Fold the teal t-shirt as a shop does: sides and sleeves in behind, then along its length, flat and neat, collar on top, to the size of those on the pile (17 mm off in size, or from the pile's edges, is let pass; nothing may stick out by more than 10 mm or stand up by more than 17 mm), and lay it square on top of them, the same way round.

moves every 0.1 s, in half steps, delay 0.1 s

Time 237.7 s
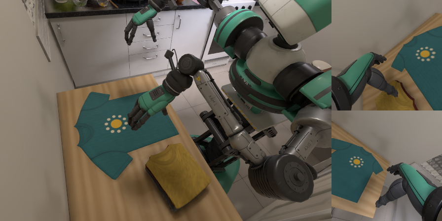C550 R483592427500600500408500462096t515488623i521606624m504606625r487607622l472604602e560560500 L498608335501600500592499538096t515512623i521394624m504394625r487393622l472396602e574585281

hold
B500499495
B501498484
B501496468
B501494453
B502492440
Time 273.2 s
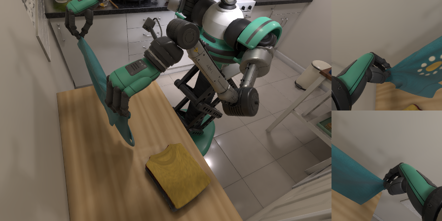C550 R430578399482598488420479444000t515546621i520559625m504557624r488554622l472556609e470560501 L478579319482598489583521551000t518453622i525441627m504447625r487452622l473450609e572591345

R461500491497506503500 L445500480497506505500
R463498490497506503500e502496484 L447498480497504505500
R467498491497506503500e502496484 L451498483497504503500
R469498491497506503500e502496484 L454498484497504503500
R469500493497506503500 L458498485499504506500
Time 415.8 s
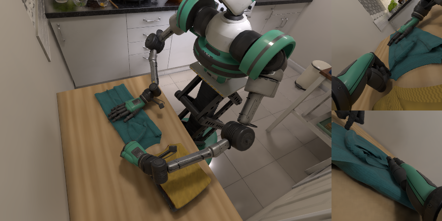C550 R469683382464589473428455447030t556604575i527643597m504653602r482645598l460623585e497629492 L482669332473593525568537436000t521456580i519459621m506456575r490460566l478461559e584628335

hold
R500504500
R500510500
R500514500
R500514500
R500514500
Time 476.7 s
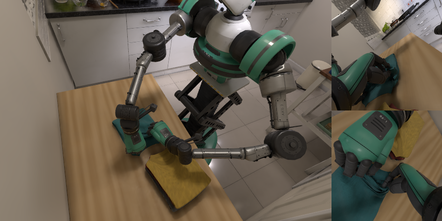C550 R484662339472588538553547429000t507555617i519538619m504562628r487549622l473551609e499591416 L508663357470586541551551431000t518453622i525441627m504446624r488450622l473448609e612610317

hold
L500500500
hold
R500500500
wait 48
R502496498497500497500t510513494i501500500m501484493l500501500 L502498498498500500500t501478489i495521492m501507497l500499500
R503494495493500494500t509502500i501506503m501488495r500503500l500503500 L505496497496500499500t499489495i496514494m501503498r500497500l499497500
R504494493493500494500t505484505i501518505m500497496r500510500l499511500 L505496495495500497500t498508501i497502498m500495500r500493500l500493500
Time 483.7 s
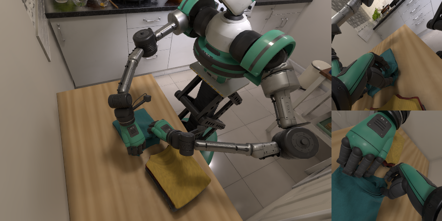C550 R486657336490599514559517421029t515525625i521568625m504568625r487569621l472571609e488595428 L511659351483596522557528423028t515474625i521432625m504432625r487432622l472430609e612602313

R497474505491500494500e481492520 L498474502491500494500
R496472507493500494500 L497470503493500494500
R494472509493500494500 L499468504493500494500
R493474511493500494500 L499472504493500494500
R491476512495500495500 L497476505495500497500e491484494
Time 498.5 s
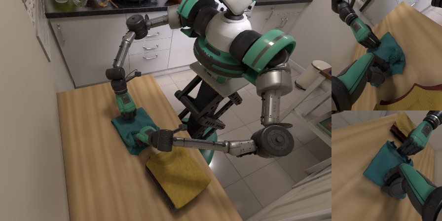C550 R472667382490599514559517421010t516535624i521560625m504560625r487557622l473559609e473599474 L500667344499600501560502420000t514455622i522445625m504445624r487444622l473445609e594603314

Rm500501500l500499500 L500484500497500497500t500506502i499498500m500498501r500498500l500496500
L502484502497500497500t500508500i499493500m500493500r500493500l500493500
L502482502497500497500t500502500i499498500m500498500r500498500l500497500
L503480507497500497500t500506500i500494500m500494500r500494500l500493500
L502480511497500497500t500501500i500499500m500499500r500498500l500498500
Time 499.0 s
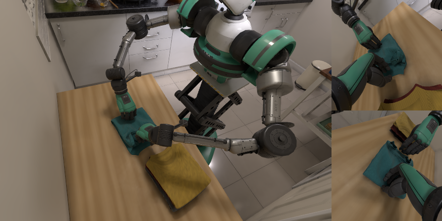C550 R472667382490599514559517421011t515534624i521560625m504560625r487557622l473558609e473599474 L501662344501600498560498420014t515468624i521439625m504439625r487439622l473437609e594601314

L503480513497500497500t500506500i500494500m500494500r500493500l500493500
L505478513497500497500t500501500i500499500m500499500r500499500l500499500
L505480513497500497500t500506500i500494500m500494500r500495500l500494500
L505482515497500497500t500501500i500499500m500499500r500499500l500499500
L504484517497500497500t500506500i500494500m500494500r500494500l500494500
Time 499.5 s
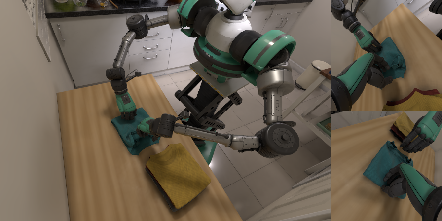C550 R472667382490599514559517421011t515534624i521560625m504560625r487557622l473558609e473599474 L502657347504600495560494420026t515473624i521433625m504433625r487432622l472430610e594598313

L504486517497500497500t500501500i500499500m500499500r500499500l500499500
L504488517497500497500t500506500i500494500m500494500r500494500l500494500
L505492515497500497500t500501500i500499500m500499500r500499500l500499500
L503496515497500497500t500506500i500494500m500494500r500494500l500494500
L502500517495500497500t500501500i500499500m500499500r500499500l500499500
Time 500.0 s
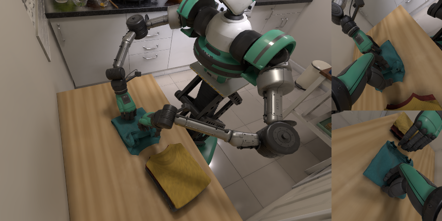C550 R472667382490599514559517421011t515534624i521560625m504560625r487557622l473558609e473599474 L504654351506599491559489420035t515478624i521428625m504428625r487427622l472425610e593597312

L502500519495500495500t500506500i500494500m500494500r500494500l500495500
L501500521495500495500t501501500i500499500m500499500r500499500l500499500
L503502521t501506500i500495500m500495500r500495500l500495500
L503502521497500497500t500501500i500499500m500499500r500500499l500495500
L503502521495500497500t500506500i500495500m500494500r500495500l500494499
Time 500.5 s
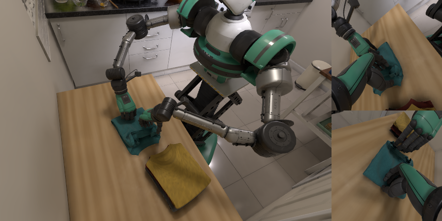C550 R472667382490599514559517421011t515534624i521560625m504560625r487557622l473558609e473599474 L505654356509599487559484421047t515484624i521422625m504422625r487421622l472419610e591597313

L501502521495500497500t500501500i500499500m500499500r500499500l500495500
L502504519497500497500t500506500i500495500m500495500r500494500l500497500e487494501
L501504515497500497500t500501500i500499500m501500500r500499500l501499500
L500502510t500506500i500494500m500495500r500494500l501498500
L500504508498500498500t500501500i500499500m500499500r500499500l500499500
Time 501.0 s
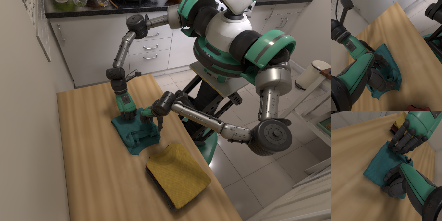C550 R472667382490599514559517421011t515534624i521560625m504560625r487557622l473558609e473599474 L505655361512598483558479422056t515488624i521418625m504418625r487417622l473413609e588596313

L501508504t500506500i500495500m500494500r500495500l500497499
L500512500t500502500i500499500m500499500r501500500
L500516500t500506500i500494500m500494500r500494500l500496499
L500520500t500502500i500499500m500499500r500499500l500500501
L500522500t500506500i500494500m500494500r500494500l500497499
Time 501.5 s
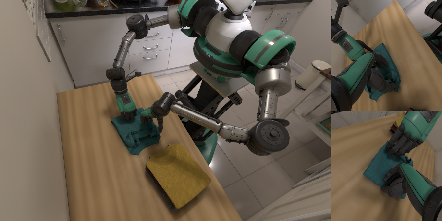C550 R472667382490599514559517421011t515534624i521560625m504560625r487557622l473558609e473599474 L505658362513598483558478422068t515495624i521411626m504412625r488411622l472408608e587598314

L498522500t500506500i500495500m500494500r500494500l500496498
L498518500i500495500m500495500
L500516500
L500512500l500501501
L500510500
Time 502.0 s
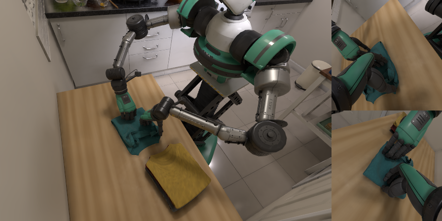C550 R472667382490599514559517421011t515534624i521560625m504560625r487557622l473558609e473599474 L505663362513598483558478422080t515501624i521406626m504406625r487405622l472405607e587600315

L500506500l500501500
L500504500l500499499
Ll500498499
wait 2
L500498500m500499500
L500494500t500499500m500501500r500501500l500502501
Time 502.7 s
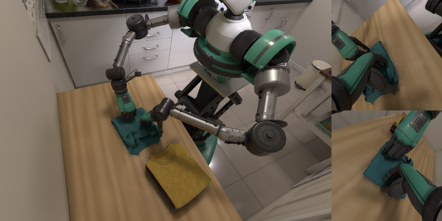C550 R472667382490599514559517421011t515534624i521560625m504560625r487557622l473558609e473599474 L505664362512598483558479422080t515501624i521406626m504406625r487405622l472404606e587600315

L500494498t500497500r500505500l500504502
L503498495t501490501i500504500m500503500r500506500l500504502
L506500493t500497500i500502500m500503500r500502500l500502501
L506500493t500498500i500504500m500504500r500501500l500502501
L506502493t500499500i500504500m500504500r500502500l500502501
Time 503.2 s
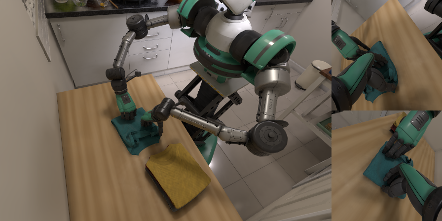C550 R472667382490599514559517421011t515534624i521560625m504560625r487557622l473558609e473599474 L506663361513598483558479422073t515495625i521408626m504408625r487410622l472408608e588600315

L506502493t500497500i500504500m500504500r500504500l500503501
L506502493t500497500i500504500m500504500r500504500l500503500
L506502493t499500500i500501500m500501500r500504500l500503500
L506502493t500490500i500505500m500503500r500505500l500503499
L506502493t500498500i500503500m500503500r500503500l500497499
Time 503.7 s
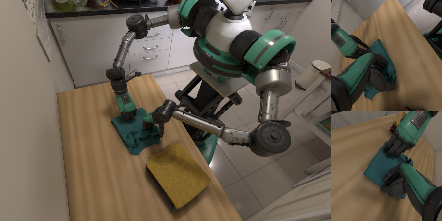C550 R472667382490599514559517421011t515534624i521560625m504560625r487557622l473558609e473599474 L508664359513598483558479422065t515493625i521413626m504413625r488414622l473415610e590600314

L506502491t500497500i500504500m500505500r500503500l500499499
L506502491t500497500i500505500m500505500r500503500l500502499
L508502494t500497500m500505500r500504500
L508502494t500497500i500505500m500505500r500504500l500503500
L506504491t500496500i500505500m500505500r500504500l500505500
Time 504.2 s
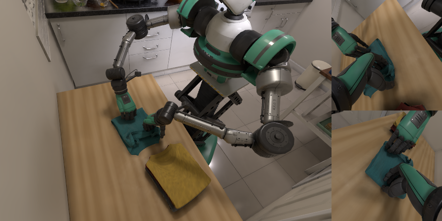C550 R472667382490599514559517421011t515534624i521560625m504560625r487557622l473558609e473599474 L509664357513598483558479422053t515486625i521419626m504417626r488420622l473417609e592599313

L506502491i500505500m500505500r500504500
L506502493t500496500i500505500m500505500r500504500l500504500
L506502493t500497499i500502499m500501499r500505500l500505500
L506502493t501487498i500507499m500503499r500505500l500506500
L506502493t500497500i500504500m500504500r500503500l500502500
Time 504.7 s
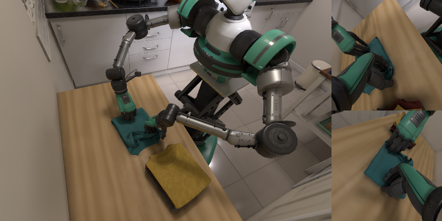C550 R472667382490599514559517421011t515534624i521560625m504560625r487557622l473558609e473599474 L511665355513598483558479422042t515481625i521426625m504424625r488426622l473424609e594599313

L506502493t500497500i500504500r500503500l500503500
L506502493t499499501i500503501m500504501r500503500l500503500
L506502493t500497500i500504500m500505500r500504500l500504500
L506502493t500496500i500505500m500505500r500504500l500504500
L506502493t500496500i500504500m500506500r500504500l500504500
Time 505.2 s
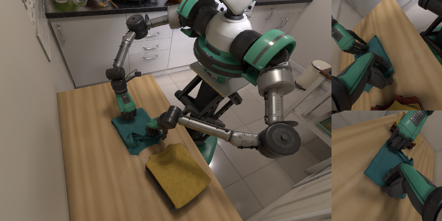C550 R472667382490599514559517421011t515534624i521560625m504560625r487557622l473558609e473599474 L513665353513598483558479422029t515474624i521432626m504430626r488432622l473430609e596599313

L506502493t500499500i500501500m500501500r500504500l500504500
L506502491t501490497i500506498m500503499r500505500l500505500
L506502491t500498500i500504500m500504500r500502500l500503500
L505502495t500494498i500504499m500503499r500503500l500503500
Lt501484495i500509497m500505498l500502500
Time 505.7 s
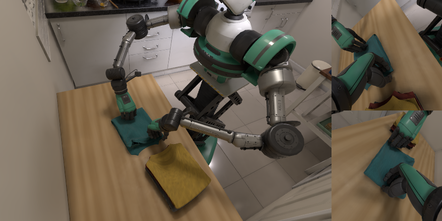C550 R472667382490599514559517421011t515534624i521560625m504560625r487557622l473558609e473599474 L514666351513598483558479422015t516466623i521438625m504435625r488438622l472436609e598598312

Lt499501501i500500501m500502500r500499500l500499500
Lt500499500i500501500m500501500r500503500l500502500
Lt499510503i500495501m500498501r500501500
Lt500505502i500497501m500500501r500499500l500499500
hold
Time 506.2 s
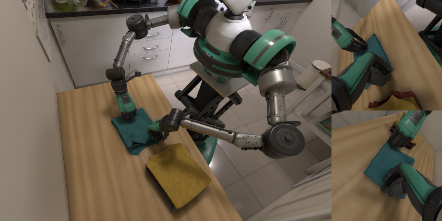C550 R472667382490599514559517421011t515534624i521560625m504560625r487557622l473558609e473599474 L515666351513598483558479422009t515463623i521441624m504438625r488441622l472439609e598598312

hold
hold
L498492500t500501500r500499500l500499500
L500486500
L500484500
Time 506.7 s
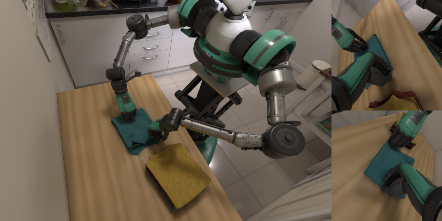C550 R472667382490599514559517421011t515534624i521560625m504560625r487557622l473558609e473599474 L514665351513598483558479422015t515468625i521438626m504438626r488438622l472436609e598598312

L500484500m500499500l500499500
L500482500
L498480500t500501500i500498500m500498500r500499500l500499500
L494478499
L487476495502500500500t500502500r500498500l500499500
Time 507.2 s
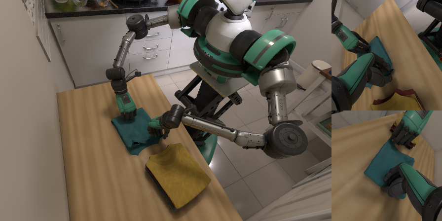C550 R472667382490599514559517421011t515534624i521560625m504560625r487557622l473558609e473599474 L514660351513598483558479422017t515469625i521437626m504437626r488437622l472435609e598597312

L477474493t500503500i500498500m500498500r500497500l500497500
L467472493t500502500r500498500l500498500e471488500
L461472491t500504500i500496500m500496500r500496500l500496500
L459476491t500501500i500498500m500499500r500499500l500499500
L457482490t500505500i500495500m500495500r500495500l500495500
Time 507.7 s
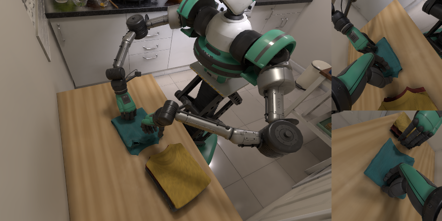C550 R472667382490599514559517421011t515534624i521560625m504560625r487557622l473558609e473599474 L507653349513598484558479421024t515473625i521434626m504433626r488433622l472431609e593594312

R500504500 L459486489t500501500i500499500m500499500r500499500l500499500
L463492490t500505500i500495500m500495500r500495500l500495500
L465498492t500501500i500499500m500499500r500499500l501499500
L465500492t500506500i500495500m500495500r500495500l501494500
L465500492t500501500i500499500m500499500r500499500l500499500
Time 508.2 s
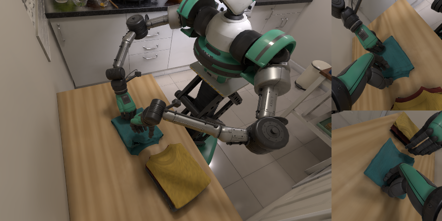C550 R472667382490599514559517421011t515534624i521560625m504560625r487557622l473558609e473599474 L496651347513598484558479421033t515477625i521429626m504429626r487429622l472427609e584594314

L465502492t500506500i500494500m500494500r500494500l500494500
L465504492t500501500i500499500m500499500r500499500l500499500
L465504492t500506500i500494500m500494500r500494500l500494500
L469504493
L480504496
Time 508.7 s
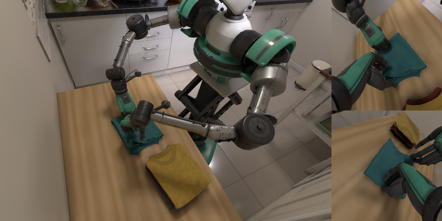C550 R472667382490599514559517421011t515534624i521560625m504560625r487557622l473558609e473599474 L487652345513598484558479421045t514483625i521423626m504423626r487422622l472420610e575595317

hold
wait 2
L500500500
hold
hold
L498500500502502500500
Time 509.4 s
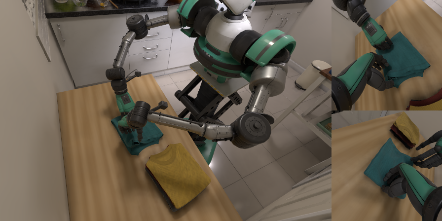C550 R472667382490599514559517421011t515534624i521560625m504560625r487557622l473558609e473599474 L485652344512598483558479421049t514485625i521421626m504421626r487420622l472418610e573595318

hold
L498500500500500500500
L500500500
hold
L500506500i500501500m500501500r500501500l500501500
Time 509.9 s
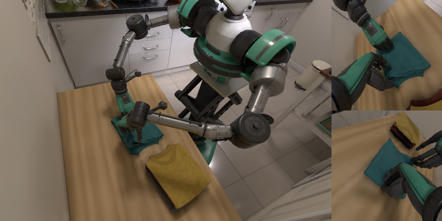C550 R472667382490599514559517421011t515534624i521560625m504560625r487557622l473558609e473599474 L485652344512598484558480421049t514485625i521421626m504421626r487420622l472418610e573596318

L500514500
L500522500
L498522500
L498520500i500499500m500499500r500499500l500499500
L500520500498500500500e498500500
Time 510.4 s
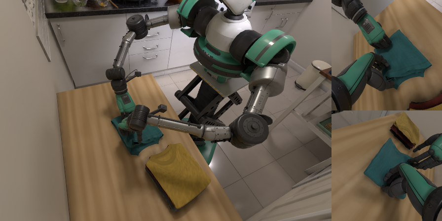C550 R472667382490599514559517421011t515534624i521560625m504560625r487557622l473558609e473599474 L485656344512598484558480421049t514485625i521421626m504421626r487421622l472419610e573597319

L500520500
L498518498
L498516500
L500516500
L500514500
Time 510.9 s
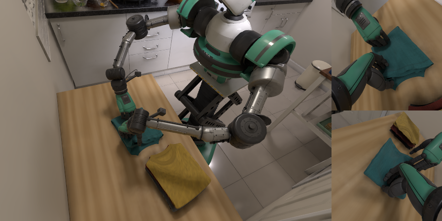C550 R472667382490599514559517421011t515534624i521560625m504560625r487557622l473558609e473599474 L485661344513598483558479421050t514485625i521421626m504421626r487420622l472418610e573598319

L500514500
L500510498t501497499i500502499m500502499r500506500l500504500
L501506494t501492499i500504499m500503499l500506500
L504502491t500499500i500501500m500501500r500503500l500502500
L504502491t500492499i500504500m500502500r500503500l500504500
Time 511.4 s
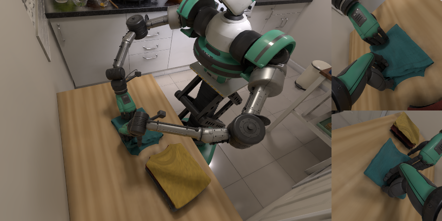C550 R472667382490599514559517421011t515534624i521560625m504560625r487557622l473558609e473599474 L485664344512598483558479421045t515482624i521423625m504422625r487425622l472422610e573599320

L504502491t500500501i500502500r500500499l500501500
L502502490t500496500i500503500r500503500l500503500
L502502490t501487498i500508499m500505499r500503500l500503500
L504502491t502475493i499514498m500508499r500504500l500504500
L504502491t503470489i499517496m500511498r500504500l500504500
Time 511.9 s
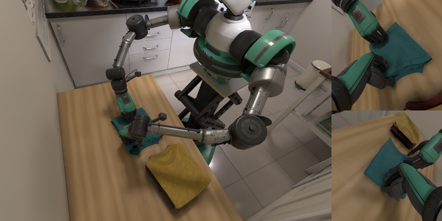C550 R472667382490599514559517421011t515534624i521560625m504560625r487557622l473558609e473599474 L486664341512598483558479421028t516471623i521430625m504426625r487428622l472426610e574600319

L504502491t502482493m500509498r500505500l500505500
L504502491t500496500i500505499m500506499r500507500l501506500
L504502491t499505503i500503500m500502501l501505500
L504502491t499506503i500502500r500505500l500505500
L504502491t499507503i500501500r500504500l500504500
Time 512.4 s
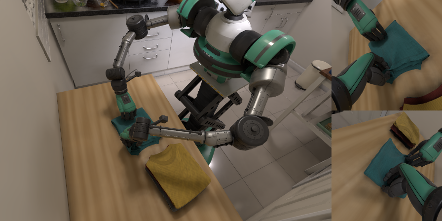C550 R472667382490599514559517421011t515534624i521560625m504560625r487557622l473558609e473599474 L487665339512598483558479421002t517454619i520438624m504437623r487436622l473434610e575600319

L502502492t499505503i500500501l500502500
L502502492t499507503i501498502m500500501r500499500l500499500
L504504491t499507502i501496501m500498501r500499500
L504504491t500499500i501500500m500501500r500502500l500502500
L504502491t501491498i500504499m500503500
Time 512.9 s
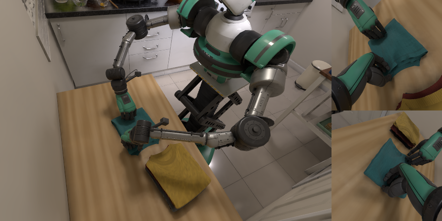C550 R472667382490599514559517421011t515534624i521560625m504560625r487557622l473558609e473599474 L488665336512598483558479421015t515466623i521436625m504435625r487438622l472436610e576600318

L504502491t500502501i500501500m500501500r500499500l500500499
L504502493t500501500r500501500l500501500
Lt499507502i500499501m500501501r500498500l500498500
Lt500504501m500502501
L498500500
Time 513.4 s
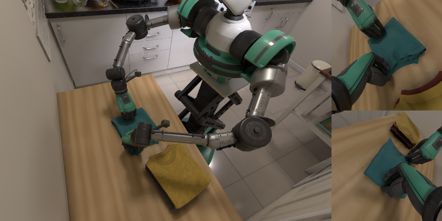C550 R472667382490599514559517421011t515534624i521560625m504560625r487557622l473558609e473599474 L489666335512598483558479421013t515465624i521438625m504437625r487439622l472437609e577600318

Li499501500m500502500
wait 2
L498500500i500501500r500501500
L497500497m500499500
L495500497i501501500
L495500497
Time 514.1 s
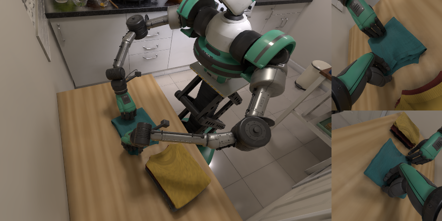C550 R472667382490599514559517421011t515534624i521560625m504560625r487557622l473558609e473599474 L489666334512598483558479421013t515467624i521439625m504440626r487439622l472436609e576600318

L495500497
L497500497
L498500498
Li500499500
hold
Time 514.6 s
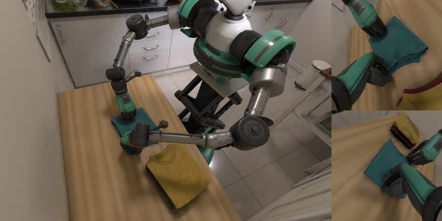C550 R472667382490599514559517421011t515534624i521560625m504560625r487557622l473558609e473599474 L488666334512598483558479421013t515467624i521439625m504439626r487439622l472436609e575600319

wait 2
L500502500
L500504500
L500506498
L500508498
L500508498
L500508498i499500500
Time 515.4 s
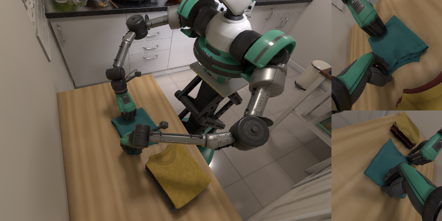C550 R472667382490599514559517421011t515534624i521560625m504560625r487557622l473558609e473599474 L488667334512598483558479421013t515467624i521439625m504439626r487439622l472436609e575600319

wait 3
L500508498
Li500498501
hold
Li501497501m500499500
hold
hold
R500496502l500501500 L501498496i500496501
R500486502t500499501m500502501r500502500l500503500 L503490497m501498501r500499500
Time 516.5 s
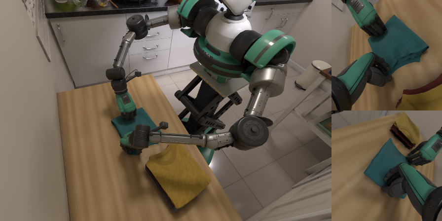C550 R472667382490599514559517421011t515534624i521560625m504560625r487557622l473558609e473599474 L488667334512598483558480421012t515467624i521441625m504440625r487439622l472436609e575601319

R500480500t500497501i500502501r500505500l500506500 L500484498i500496501
R500476498t500497500i500502500m500503500r500507500l500507500 L500478500t500501500m500498500l500499500
R500474500m500502500 L500474500i500499500m499500500
R500472500t500498500i500502500l500503500 L502472500t500502500i500501499m499499500r500499500l500499500
R496472501498500500500m500501500r500501500 L503468505502498502500t500501500
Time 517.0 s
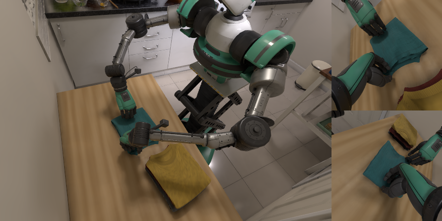C550 R472662382490599514559517421017t515531624i521562625m504563625r487563622l473565609e472598475 L488663333512598483558479421016t515468624i521436626m504437625r487438622l472436609e576599318

R491472502t500498500i500502500m500502500r500502500l500502500 L508464512503498503500t500502500i500499500m500498500r500498500l500498500
R485468503497500497500 L512460521507500506500i500499500m500499500
R479466503495500495500t500498500i500502500m500502500r500502500l500502500 L516458528511500507500t500502500i500498500m500498500r500497500l500497500
R472468504493500494500 L521458533513500507500t500502500
R472472506493500494500t500498500i500502500m500502500r500502500l500502500 L523462536510500508500t500502500i500498500m500498500r500498500l500498500
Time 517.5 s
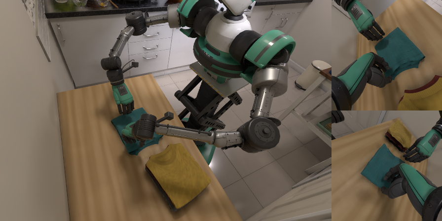C550 R469654383492599511559514420022t515529624i521565625m504565625r487566622l473568609e472595477 L490653338509599488559485421020t515470624i521436625m504436625r487436622l472433609e581597315

R472476506493500496500m500501500 L521468535510500508500e531492489
R472480504495500497500t500498500m500501500 L521476535511500507500t500502500i500498500m500498500r500498500l500499500
R474486505497500497500 L519482533509500506500
R476490505497500497500i500501500m500501500r500501500l500501500 L518488531507500504500i500498500l500498500
R476492505497500497500 L516490528507500504500i500499500
